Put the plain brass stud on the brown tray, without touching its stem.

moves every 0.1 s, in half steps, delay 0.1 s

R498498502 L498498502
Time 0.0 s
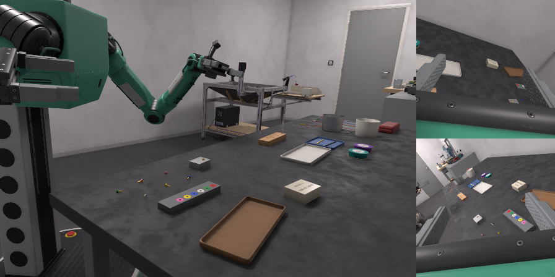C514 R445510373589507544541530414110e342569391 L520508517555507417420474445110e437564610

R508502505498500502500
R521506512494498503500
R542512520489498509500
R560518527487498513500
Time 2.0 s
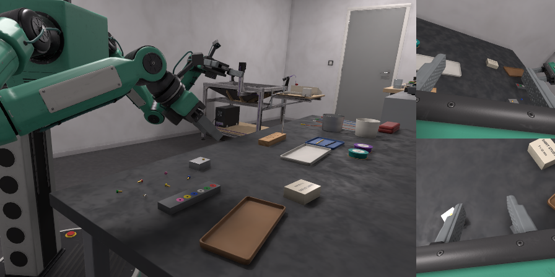C514 R505545423566569531543500410060e399537352 L520508517555508417420474445110e438564610

R493554586
R484548569
R481540553
R481532538
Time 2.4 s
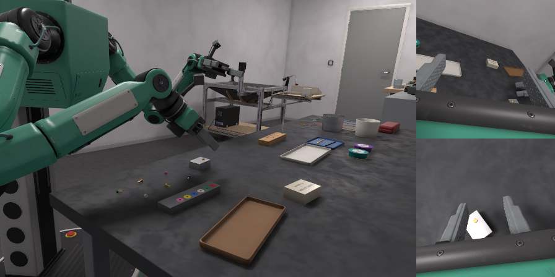C514 R503555439566569531543500409050e404549361 L520508517555507417420475445110e437564610

R486524525
R489516515
R493506507
hold
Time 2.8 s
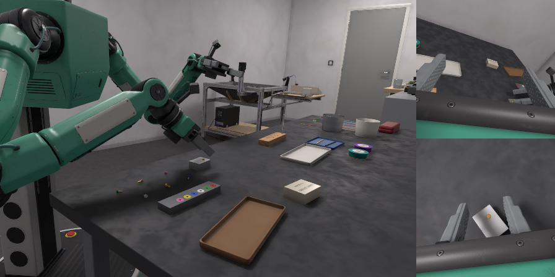C514 R501559442566569531543500409050e403553363 L520508517555507417420474445110e437564610

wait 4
R496496502
hold
R498498500
hold
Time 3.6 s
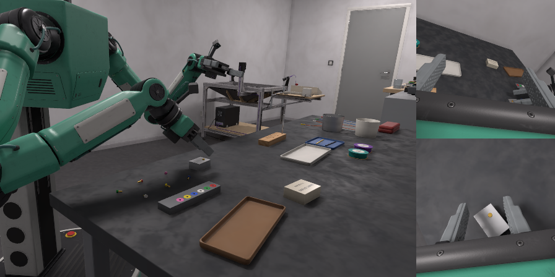C514 R501559442566569531543500409050e403553363 L520508517555507417420474445110e438564610

R498498500500500500489
R498502500
R498506500500500500483
R498510498
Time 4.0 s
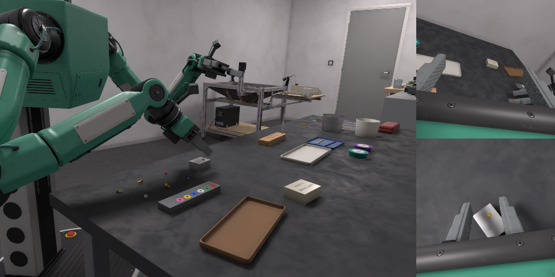C514 R501560442565569531543500409030e402553363 L520508517555507417420474445110e438564610

R498510498500500500490
R498510498
R498508500
R498508500
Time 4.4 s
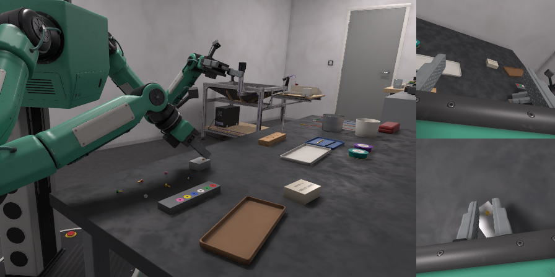C514 R501562442565569531543500410020e401553363 L520508517555507417420474445110e437564610

R498506500
R498504500
R498504502
hold
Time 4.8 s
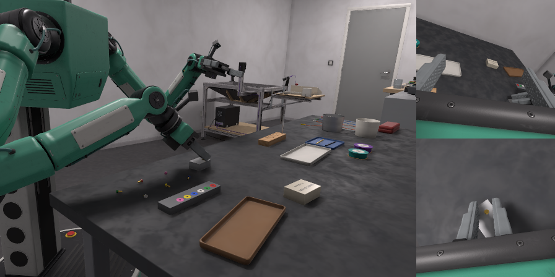C514 R501564442566569531543500409020e400553363 L520508517555507417420475445110e437564610

R498498500
hold
hold
hold
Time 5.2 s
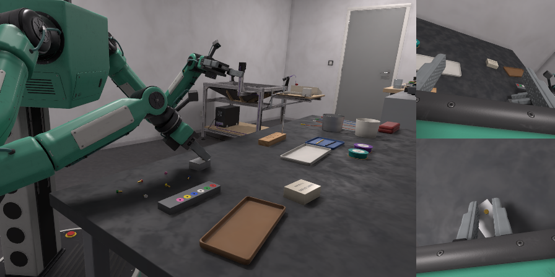C514 R501564441565569531543500409020e400553363 L520508517555507417420474445110e437564610

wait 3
R500500502
hold
R498502502
R498504500
R498498500
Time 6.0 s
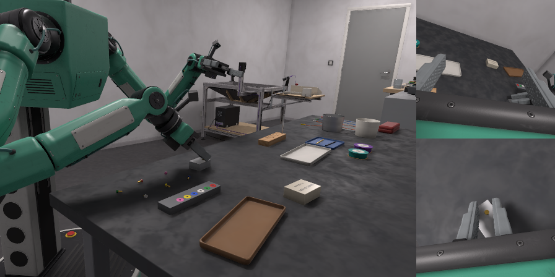C514 R501564442566569531543500410020e400553363 L520508517555507417420475445110e437564610

hold
hold
hold
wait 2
R496500500500500498495
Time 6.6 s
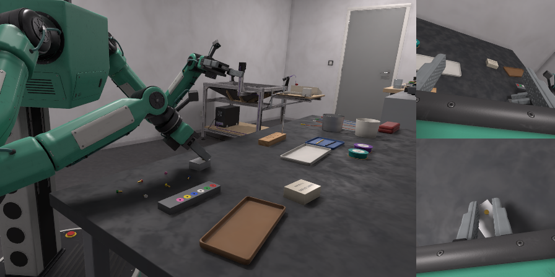C514 R501564442565569531543500409020e400553363 L520508517555507417420474445110e438564610

hold
R496500500500500500494
hold
R500500502500500500497
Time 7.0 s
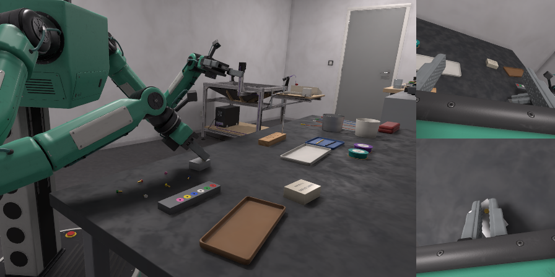C514 R500564441566568531543500410011e400553363 L520508517555507417420475445110e437564610

hold
R500500502500500500497
R498500500
hold
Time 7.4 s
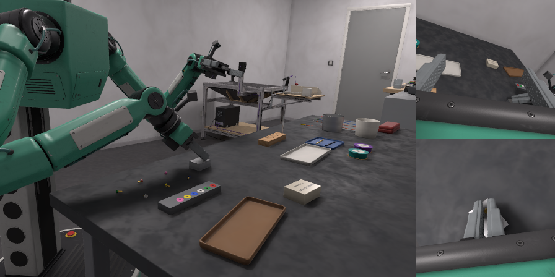C514 R500564441566568531543500410006e400553363 L520508517555507417420474445110e438564610

hold
R500496502
R500490502500500502504
R500484500
R498480500
R498474500
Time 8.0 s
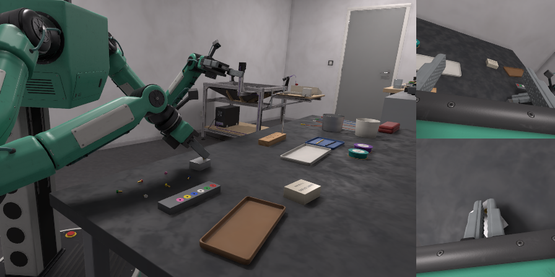C514 R500562442565569531543501410006e401553363 L520508517555507417420474445110e438564610

R498472502
R498480502
hold
hold
